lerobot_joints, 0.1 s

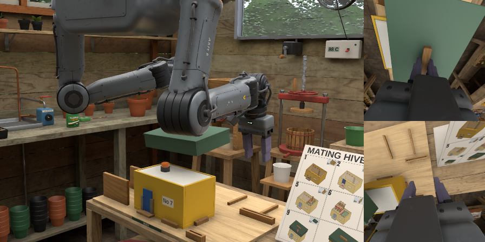R joints -25 4 -4 125 -4 -90 15, 322 -232 1043, 17 -2 -99, -10 -99 0, 50. L joints -4 6 -33 117 12 -103 106, 361 70 1084, 10 -7 -99, 99 -10 11, 17. Torso joints 776. Base. Camera -721 -776 1338, 77 61 -17, 62 -78 1
{"right_j1.pos": -24.5, "right_j2.pos": 3.8, "right_j3.pos": -3.8, "right_j4.pos": 124.6, "right_j5.pos": -4.1, "right_j6.pos": -90.2, "right_j7.pos": 15.1, "right_grip.pos": 53, "left_j1.pos": -4.3, "left_j2.pos": 6.1, "left_j3.pos": -32.8, "left_j4.pos": 116.6, "left_j5.pos": 12.0, "left_j6.pos": -102.9, "left_j7.pos": 105.6, "left_grip.pos": 19, "t1.pos": 776.1, "forward.pos": 0.0, "left.pos": 0.0, "turn_left.pos": 0.0}

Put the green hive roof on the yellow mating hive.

{"right_j1.pos": -24.5, "right_j2.pos": 3.9, "right_j3.pos": -3.8, "right_j4.pos": 124.6, "right_j5.pos": -4.1, "right_j6.pos": -90.1, "right_j7.pos": 15.2, "right_grip.pos": 53, "left_j1.pos": -5.3, "left_j2.pos": 9.1, "left_j3.pos": -40.3, "left_j4.pos": 119.2, "left_j5.pos": 12.2, "left_j6.pos": -106.6, "left_j7.pos": 113.3, "left_grip.pos": 9, "t1.pos": 776.2, "forward.pos": 0.0, "left.pos": 0.0, "turn_left.pos": 0.0}
